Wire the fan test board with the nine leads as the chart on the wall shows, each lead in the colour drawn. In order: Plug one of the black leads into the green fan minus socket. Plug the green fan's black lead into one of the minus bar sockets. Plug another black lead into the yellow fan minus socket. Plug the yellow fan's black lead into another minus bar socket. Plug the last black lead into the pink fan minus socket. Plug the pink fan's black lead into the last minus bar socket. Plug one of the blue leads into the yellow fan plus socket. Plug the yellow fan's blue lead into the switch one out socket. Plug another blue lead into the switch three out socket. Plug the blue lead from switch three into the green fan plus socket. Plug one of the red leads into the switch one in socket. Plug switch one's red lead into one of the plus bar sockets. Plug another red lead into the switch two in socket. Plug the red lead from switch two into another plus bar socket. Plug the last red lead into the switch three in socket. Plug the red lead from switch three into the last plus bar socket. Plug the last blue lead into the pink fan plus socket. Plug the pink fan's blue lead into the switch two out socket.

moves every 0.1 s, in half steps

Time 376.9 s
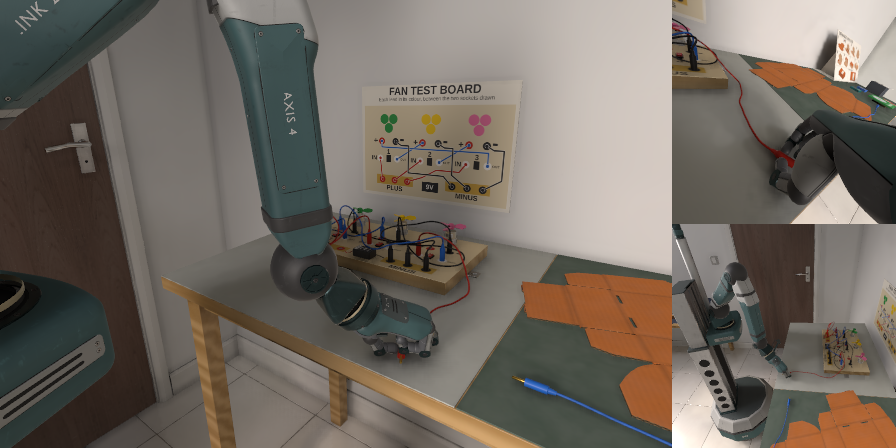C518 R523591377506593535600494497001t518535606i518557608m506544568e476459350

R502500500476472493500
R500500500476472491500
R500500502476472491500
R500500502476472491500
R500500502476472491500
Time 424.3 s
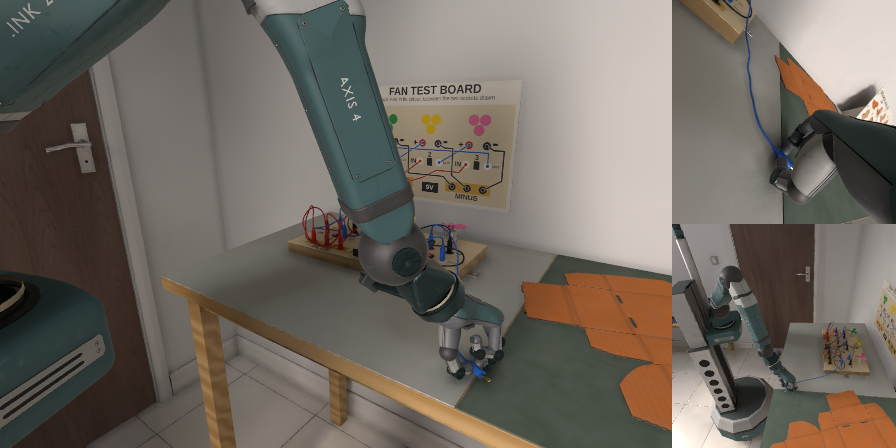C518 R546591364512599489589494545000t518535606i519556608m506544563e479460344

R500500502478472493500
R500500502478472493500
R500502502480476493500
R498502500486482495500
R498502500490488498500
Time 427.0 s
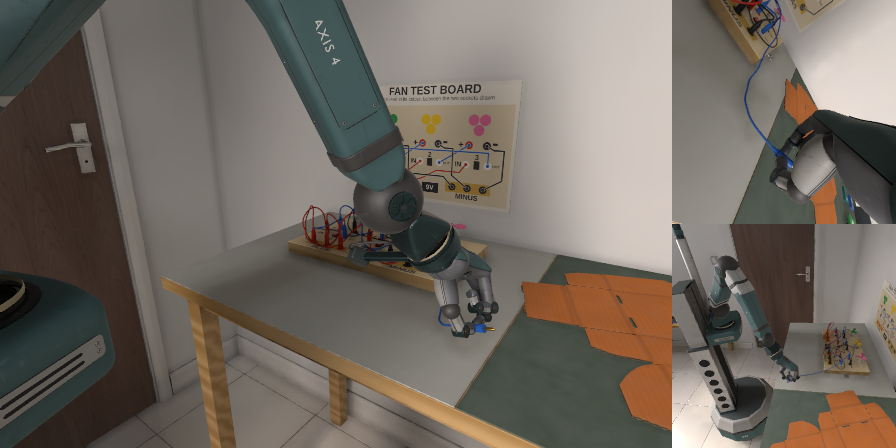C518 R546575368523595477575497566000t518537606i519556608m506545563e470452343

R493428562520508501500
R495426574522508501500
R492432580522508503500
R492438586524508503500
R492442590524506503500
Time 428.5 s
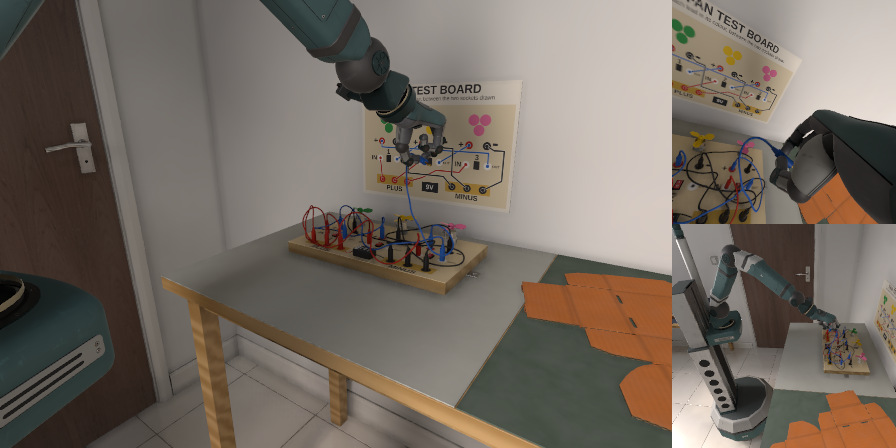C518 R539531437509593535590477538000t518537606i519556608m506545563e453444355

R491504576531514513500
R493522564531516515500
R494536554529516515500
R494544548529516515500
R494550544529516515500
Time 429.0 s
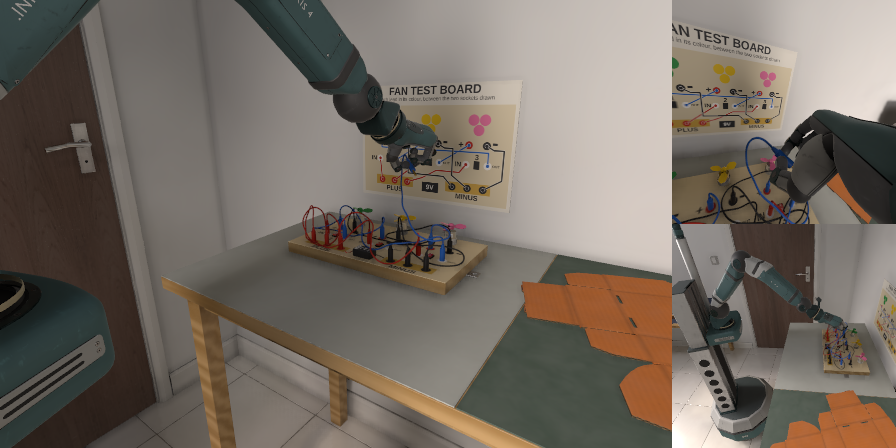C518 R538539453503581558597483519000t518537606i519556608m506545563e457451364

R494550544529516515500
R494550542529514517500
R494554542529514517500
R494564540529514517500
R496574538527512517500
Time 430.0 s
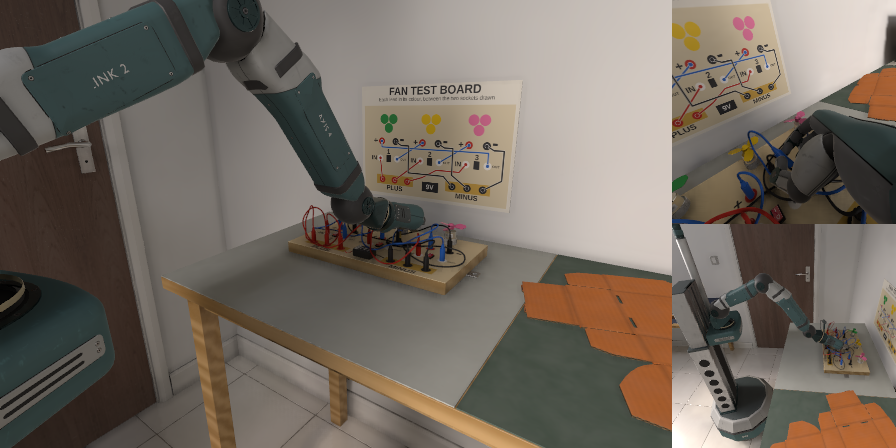C518 R536574469500557582600500500000t518537606i519556608m506545563e469478382

R484532501500498500500
R484514501
R492506502
hold
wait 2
R500506502
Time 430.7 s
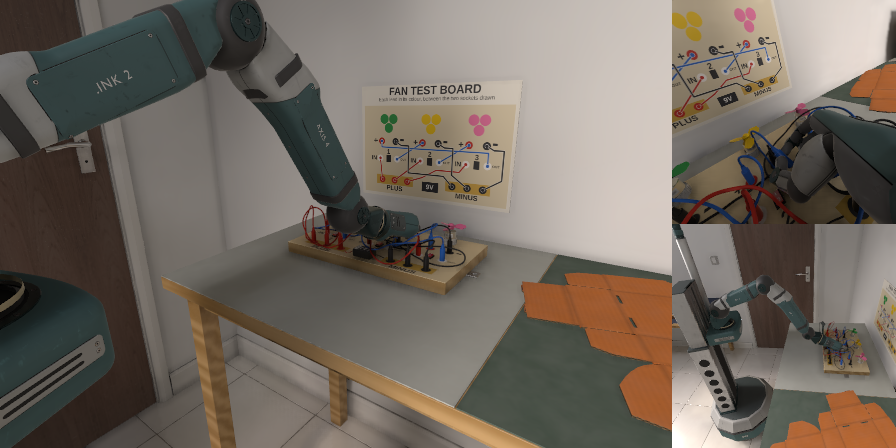C518 R533577469499557582600500501000t518537606i519556608m506545563e469480384

R500512502
R496512502500498500500
R494510504
R490508504500498500500
R488504505
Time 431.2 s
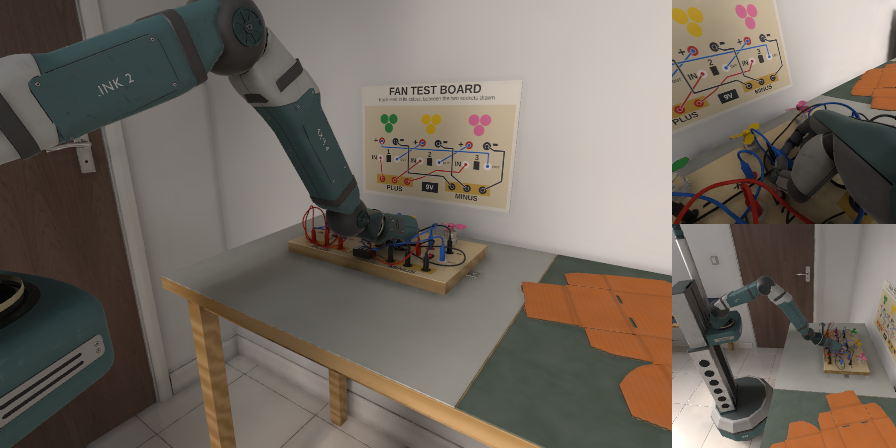C518 R532579469499558582600500502000t518537606i519556608m506545563e469481384

R486502505
R486502505
hold
R496500504500500500500
R498500502
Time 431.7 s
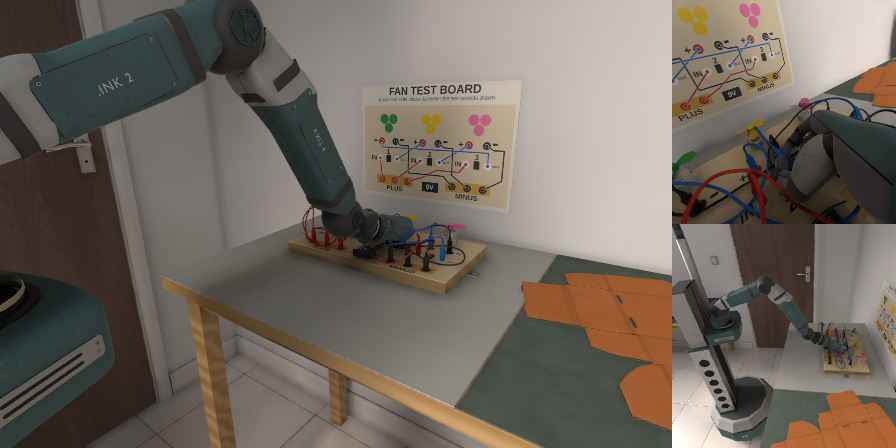C518 R530579470498558582600500503000t518537606i519556608m506545563e468481385

hold
hold
hold
R500496500
hold
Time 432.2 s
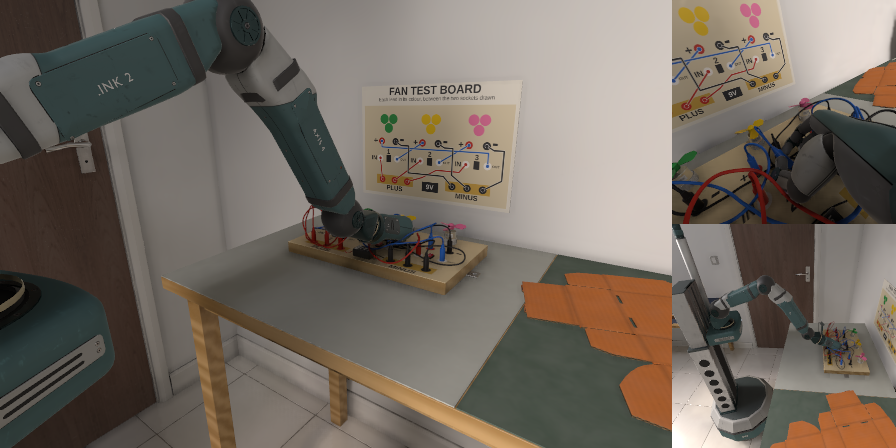C518 R530579470498558582600500503000t518537606i519556608m506545563e468481385

R494496498500500500500
R488498495
R482498495500498500500
R476498495
R474500495500498500500
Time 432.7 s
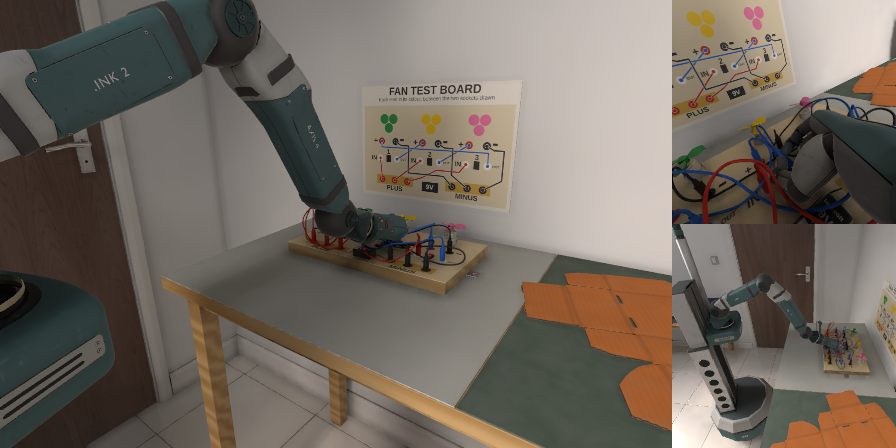C518 R526579469496558582600500504000t518537606i519556608m506545563e467479385

R472500495500498500500
R474500495500498500500
R476500495500498500500
R480502495500498500500
R488500497
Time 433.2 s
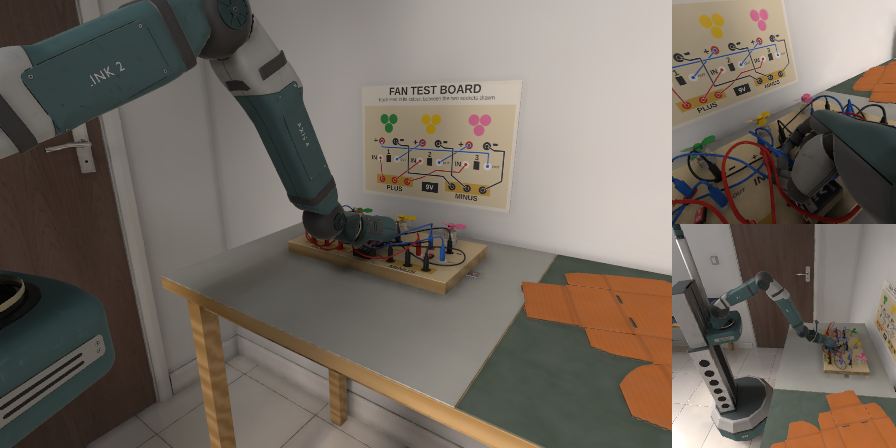C518 R520579467495557582600500506000t518537606i519556608m506545563e465476385

R508500504
R530498509500502500500
R540500510500504500500
R540500508500504500500
R534500505
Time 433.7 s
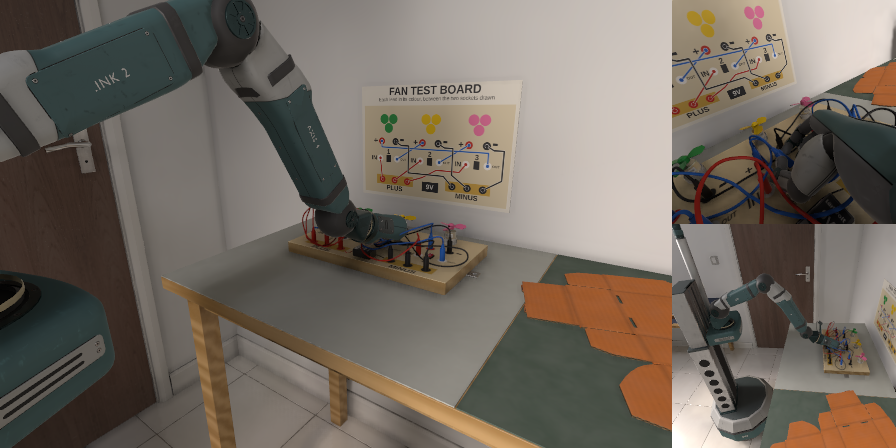C518 R526579469497558582600500504000t518537606i519556608m506545563e467479385

R524500503500502500500
R514500501500502500500
hold
hold
R500500500
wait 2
R498502502
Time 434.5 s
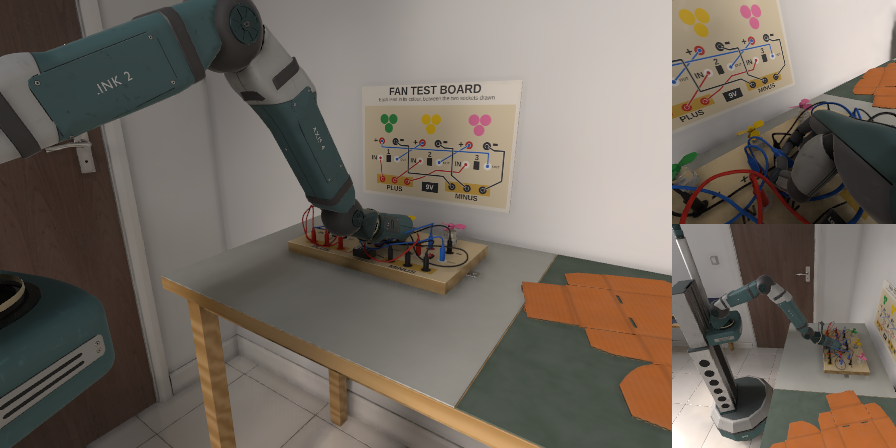C518 R530579470498558582600500503000t518537606i519556608m506545563e468480385

R498504504
R498506504
R500506502500500500500
R500506500
R500506500
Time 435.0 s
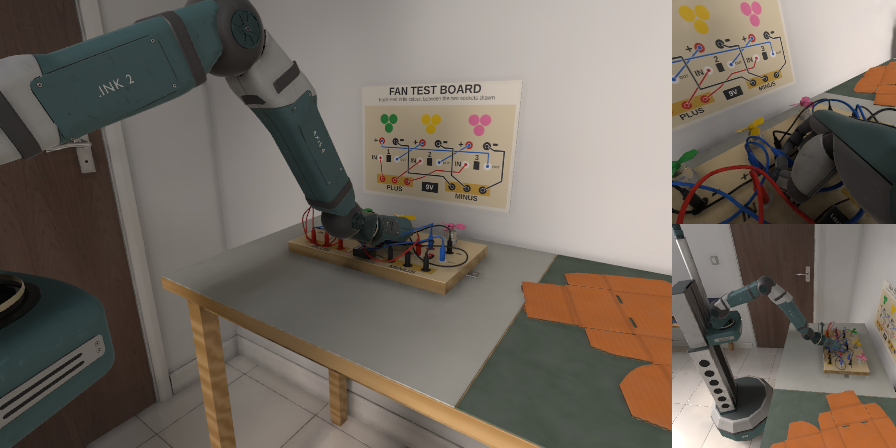C518 R530580470497557582600500503000t518537606i519556608m506545563e468482385

R500506500
hold
hold
R498500496
R498498492498500498500
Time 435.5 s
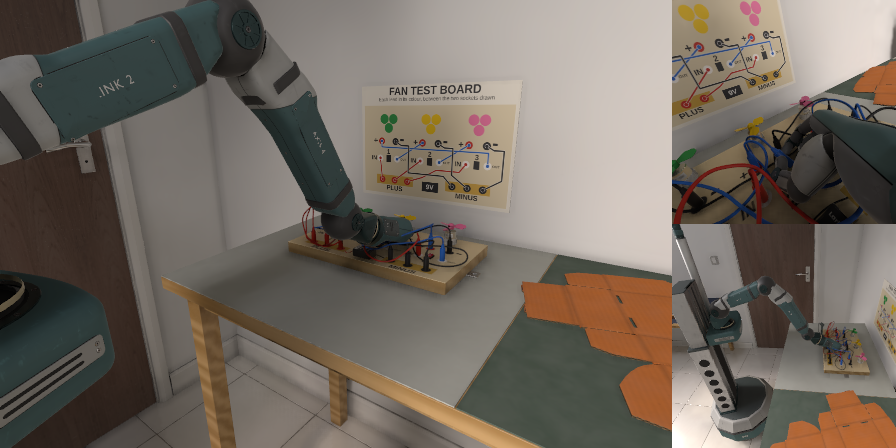C518 R530580470498558582600500503000t518537606i519556608m506545563e468482385

R499496488496498498500
R499498488496498498500
R499498486498500498500t501514492i503486491
R499500484498500498500
R497500484496500498500
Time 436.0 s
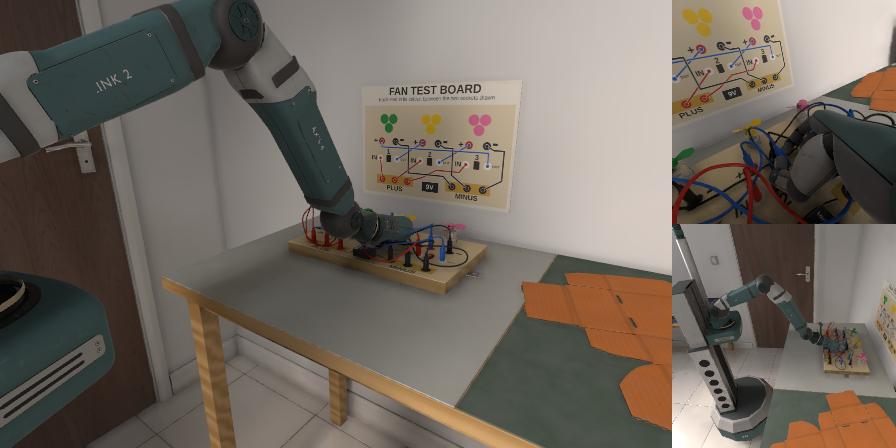C518 R530579467498559580600497504000t519536606i519556608m506545563e468480384

R497502484
R497502486496500500500
R499504488494498498500
R498506492488494495500
R498508496482492493500
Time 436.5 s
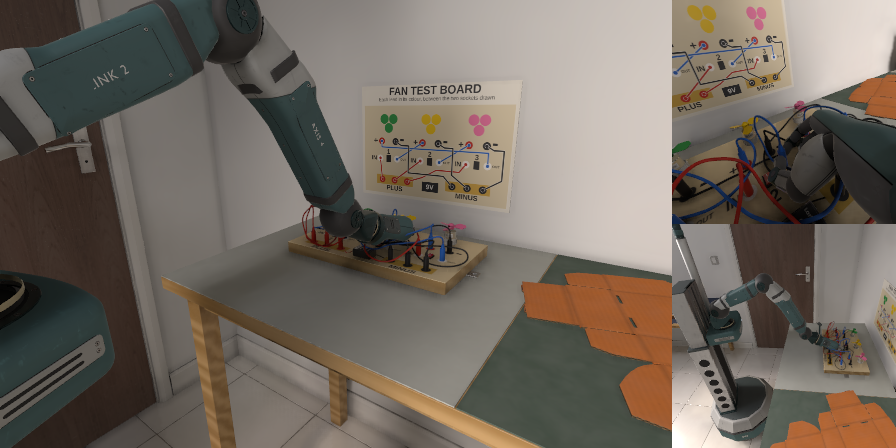C518 R529579465498564576600495507000t520536607i519556609m506545563e468478383

R498510500482490493500
R498510500484490493500
R498508502490494496500
hold
R498504500
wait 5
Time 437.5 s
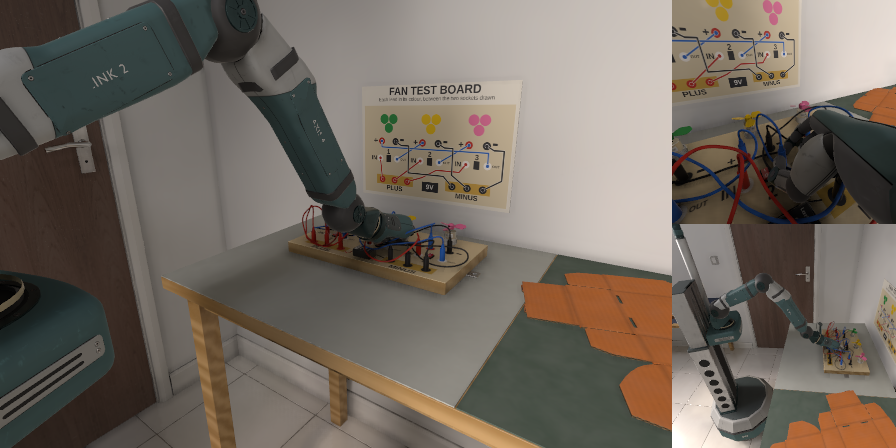C518 R529581465497571571599491513000t520536607i519556608m506545563e468478383

hold
hold
hold
hold
hold
hold
R500504498
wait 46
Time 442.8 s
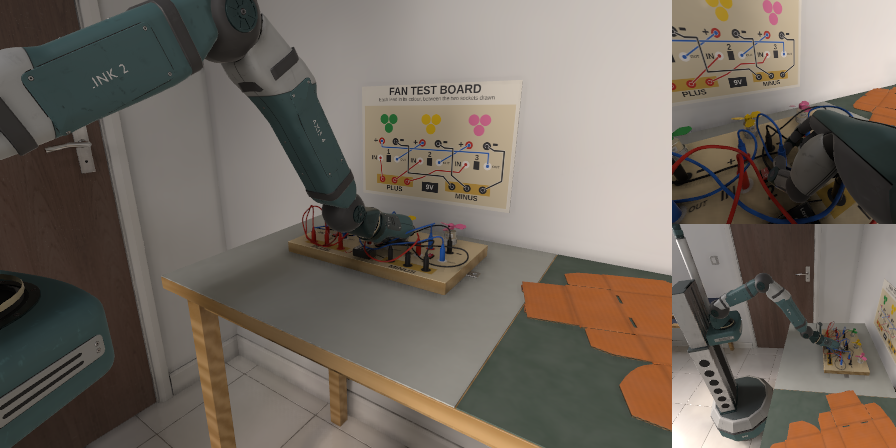C518 R529581465497571570599491513000t520536607i519556608m506545563e468478383

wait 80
R498500500
R498498500t499511493i502489493m500500502
R500496500494496498500t498503498i501498497m500499507
R500492500486492495500t497496499i499506499m500500508
R498488502478486493500t497495500i499507499m500499508
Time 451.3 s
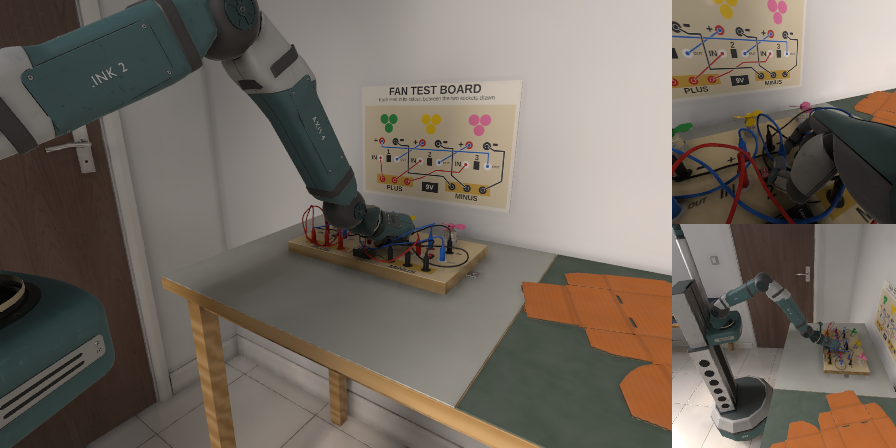C518 R529581465497573568599491515000t520535607i519557608m506544567e468477382

R498486502472482491500t498495500i499507500m500500505
R500486502470480491500i499503500m500499503
R500486500470480493500t500499500m500500502
R500488500470478493500i500499500
R500486502470478493500
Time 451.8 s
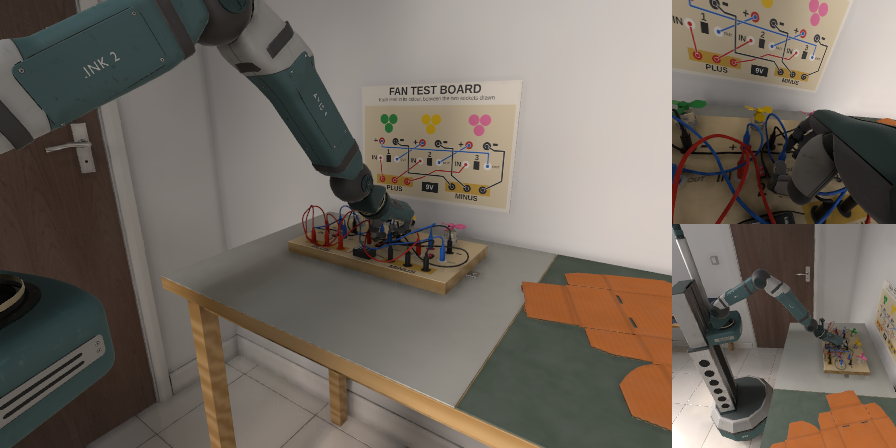C518 R529577464493589545593490535008t517530606i518564608m506543574e466473381

R500490502470476493500
R500494502470476493500
R500498502472476495500
R502500502474476495500
R502500502480480495500
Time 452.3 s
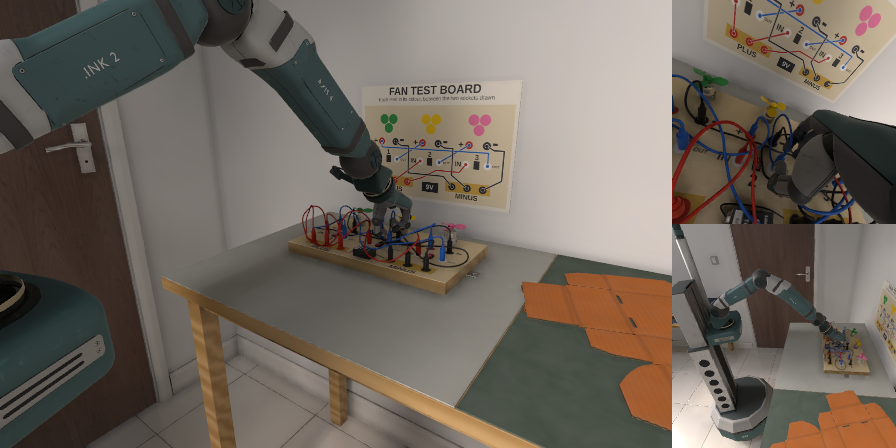C518 R529577464491598519583497556008t517530606i518563608m506543574e466473382

R500498502486486497500
R500498500492492500500
R500500500496496500500
hold
hold
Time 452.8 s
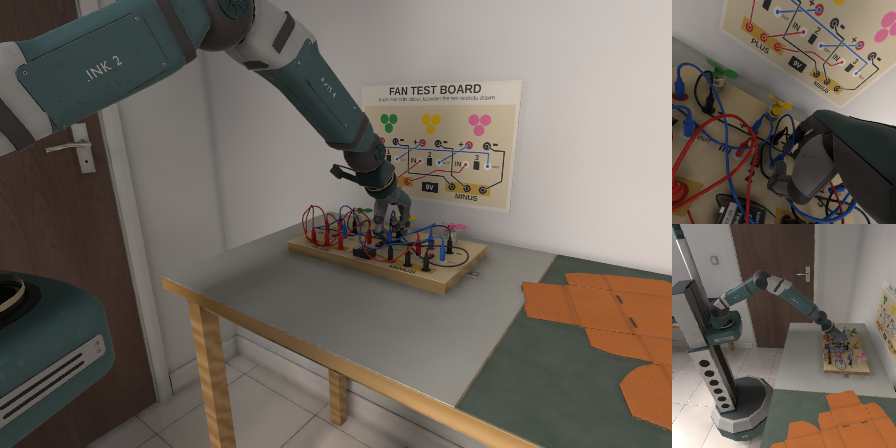C518 R529576464491599511578500562008t517530606i518563608m506543574e466474382

hold
Rt500505500i500495500
hold
hold
Ri500495500
Rt500501500i500495500
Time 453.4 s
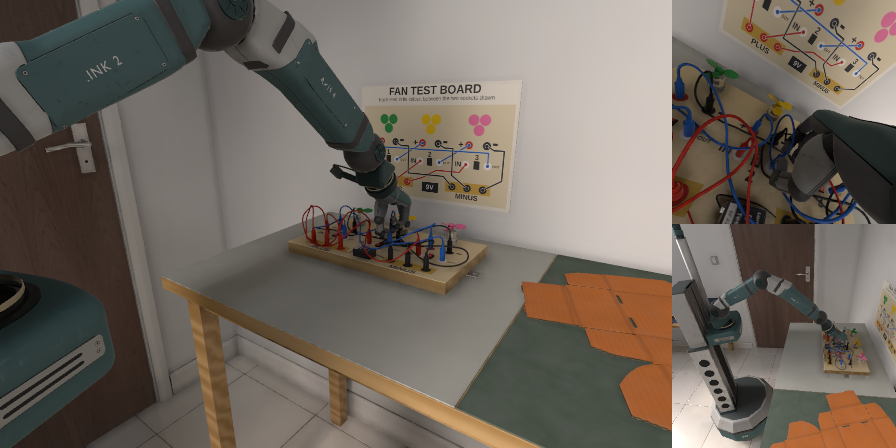C518 R529576464491599511578500562001t517535606i518558608m506543574e466474382

Rt500497500
Ri501495500
Ri501495499
Ri501495499
Rt501509496i501493495m500500499
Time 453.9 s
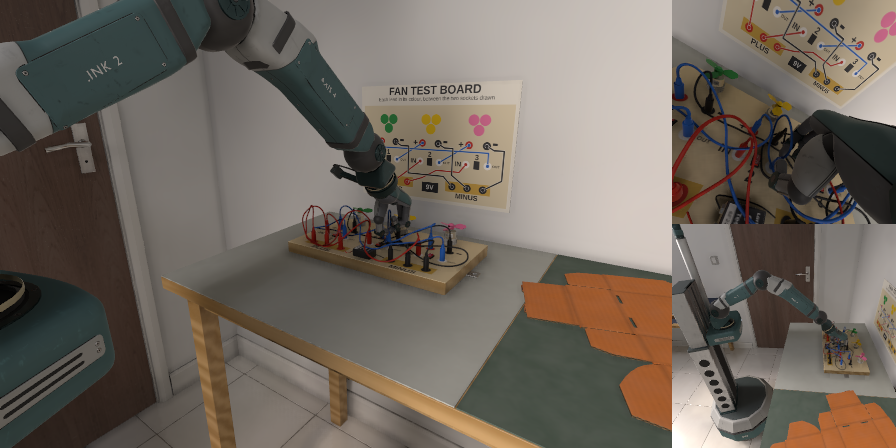C518 R529576464491599511578500562000t517533606i519552608m506543574e466474382

Rt502518491i503485489m500500497
Rt503525485i505480483
R498500500i505479482m500500497
R498500502t503522486i505480484m500500497
R498502502t504524483i506477481m500500497
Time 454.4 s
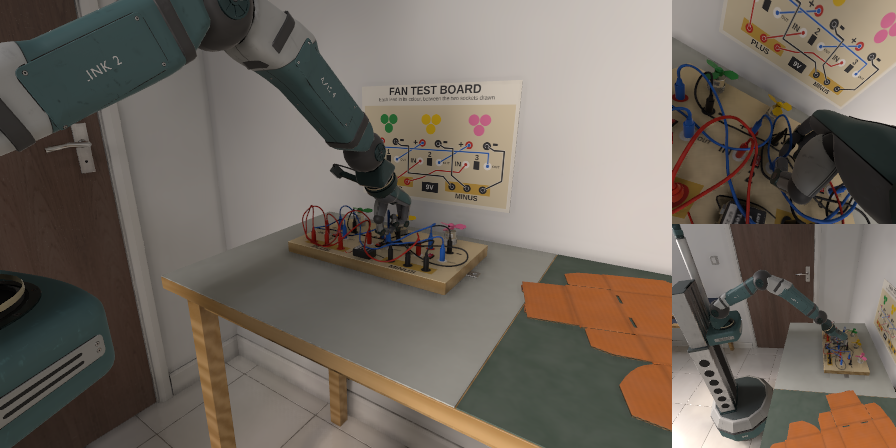C518 R529576464491599511578500562000t517536607i519553609m507544570e466474382

R498504500m500500497
R498506498t504525483m500500497
R500508498i506477480m500500497
R500512498
R500514498m500500497
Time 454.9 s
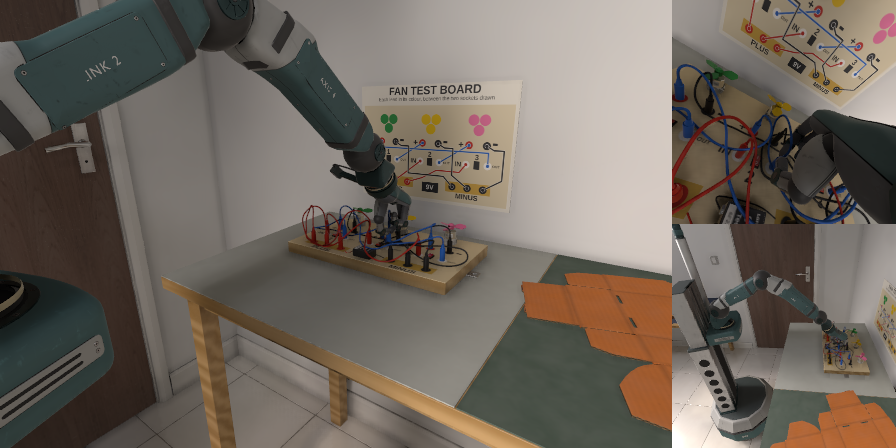C518 R529576464492599511578499562000t517536607i519553609m507544566e466475382

R498518498
R498520498
R500522498m500501499
R500526498
R498528498
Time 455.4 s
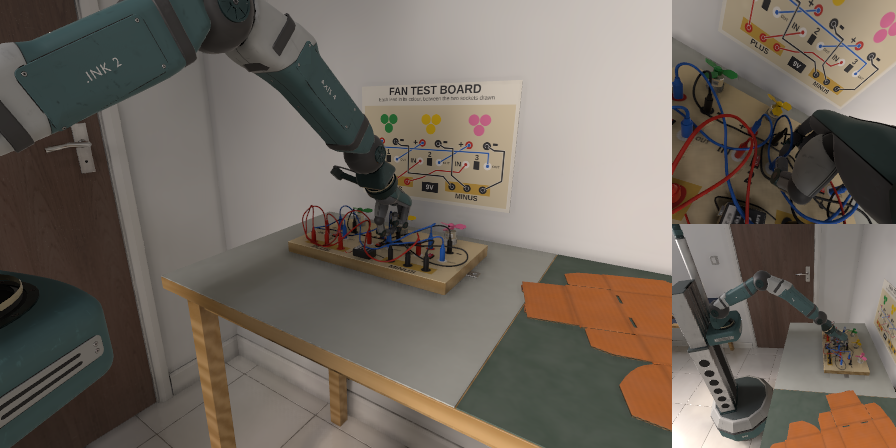C518 R530577464492599512578499562000t517536606i519553609m507544563e466475383

R498528498
R498530498
R498532496
R496528498
R494530498
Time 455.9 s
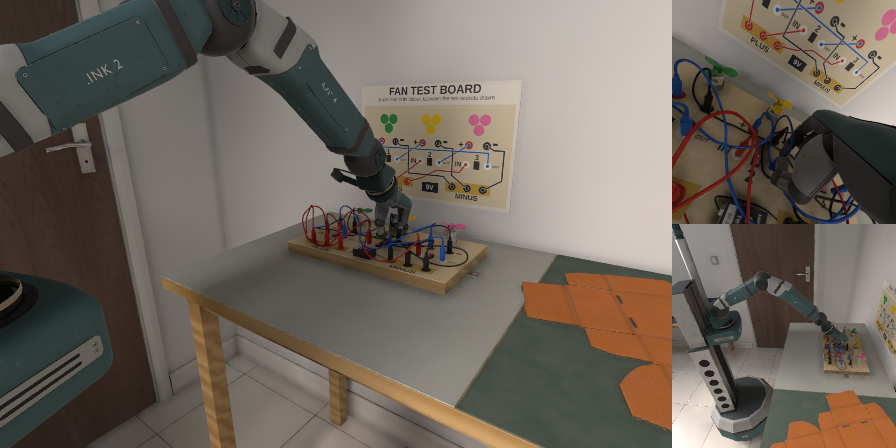C518 R530578464492599512578499562000t517536606i519553609m507545563e467476383

R494532498
hold
R496532498
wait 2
R498514500498500500500t504522486i505479483
R498500500500500500500t502510495i502493493m500499504
Rt500495499i499510498m500500506
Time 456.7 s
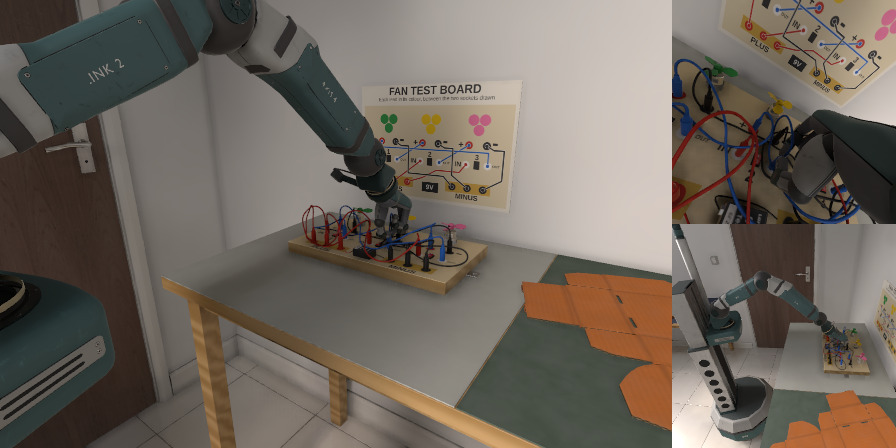C518 R530578464492599512578499562000t517536606i519554608m507544565e466475383

R500500502t500489500i498516499m500498508
R502496500t500486501i498518500m499499507
R506492494t500490502i497514501m499500505
R511478488500502500500t500497501i498508500
R513462485500504500500i499502500
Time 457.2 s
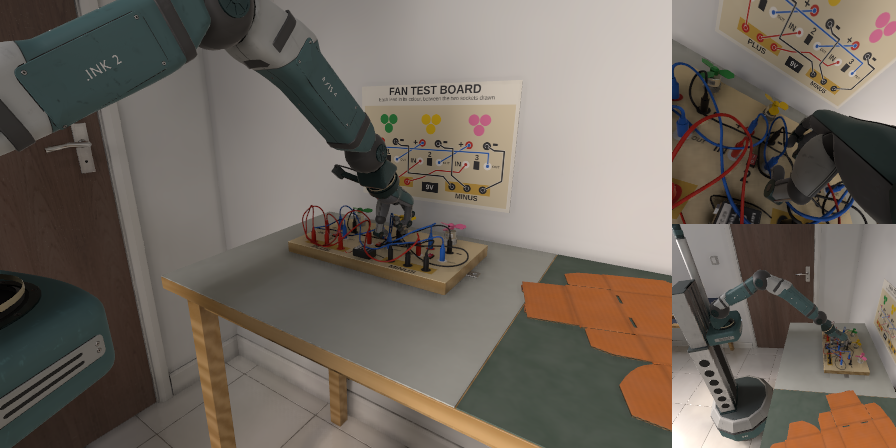C518 R530576463492599512579498562020t517524607i516573607m506543573e466474382

R515442479500504500500i500497500
R517424477500504500500
R513410483i501497500
R503404486i500498500
R483410471494498502500
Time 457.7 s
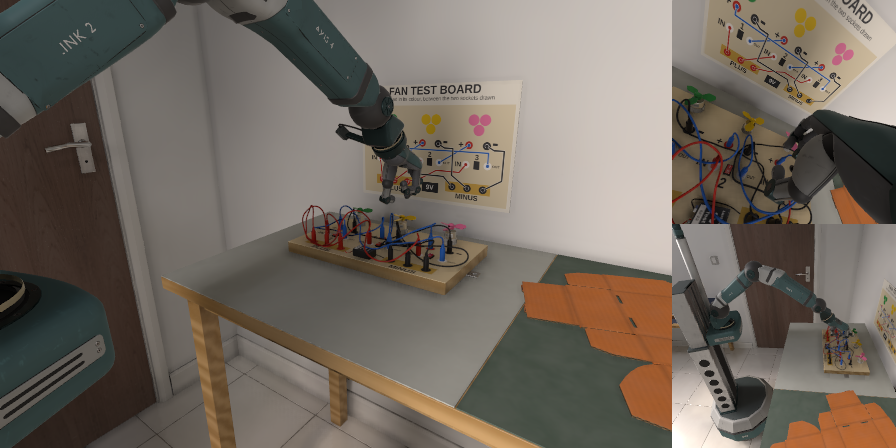C518 R533553458493599512580498559017t517525607i517570607m506544574e463463375

R464426450490496504500
R449448434486494505500
R439468425484492507500
R435480419484492507500
R435484419484492507500
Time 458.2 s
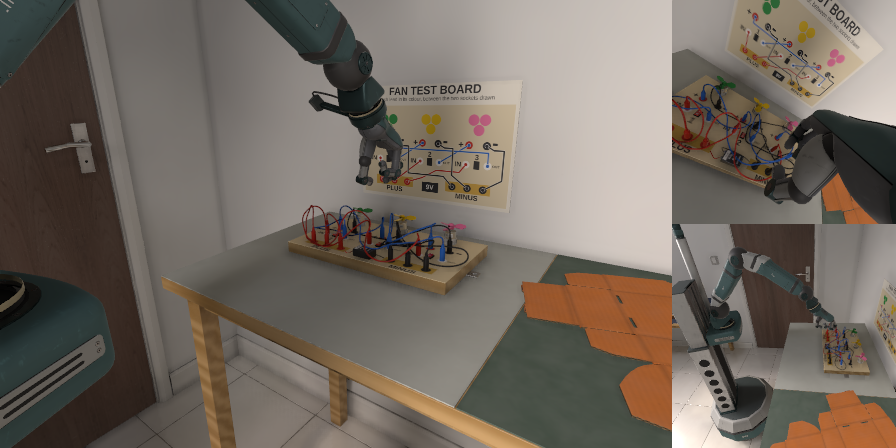C518 R518543439488599500577509564017t517525607i517570607m506544574e452447363

R436484417482492509500
R435484419482490509500
R437484419484492509500
R439484421484492509500
R447488430486492507500
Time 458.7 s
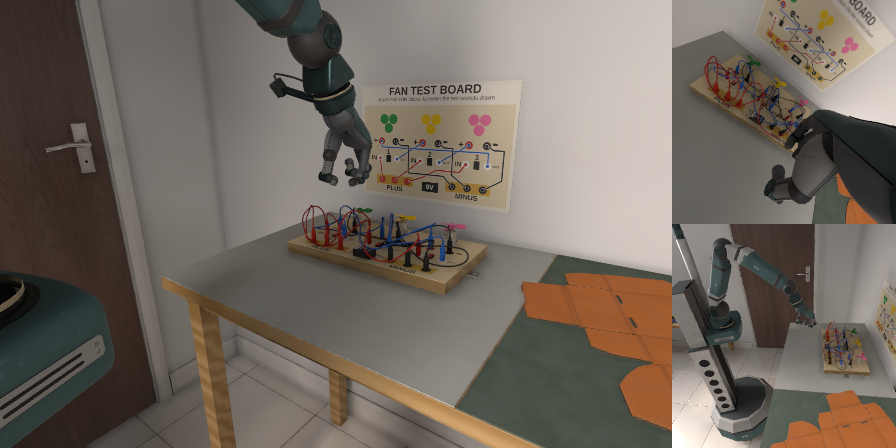C518 R502538418482597485570523567017t517525607i517570607m506544574e441437350

R457490442488494507500
R470494459492496506500
R481496475494498504500
R491498488
hold
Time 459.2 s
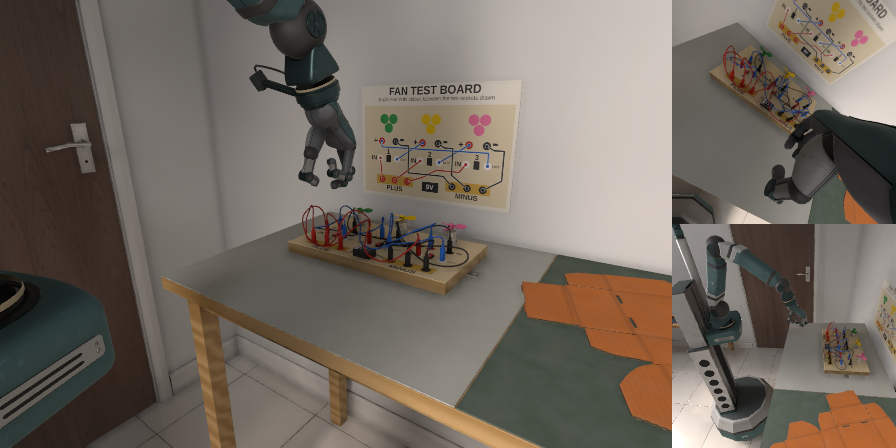C518 R496537409479596480568529567017t517525607i517570607m506544574e435434344

hold
R500500500
hold
hold
hold
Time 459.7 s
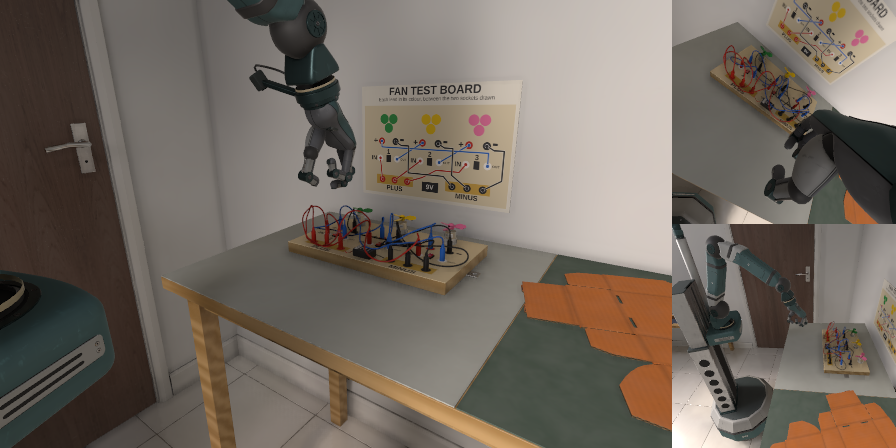C518 R496537409479596479568529567017t517525607i517570607m506544574e435434344

hold
hold
hold
hold
hold
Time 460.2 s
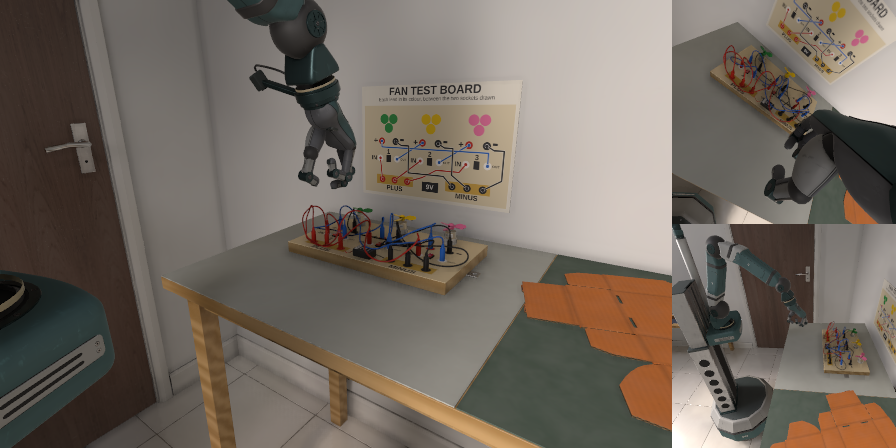C518 R496537409479596479568529567017t517525607i517570607m506544574e435434344

done
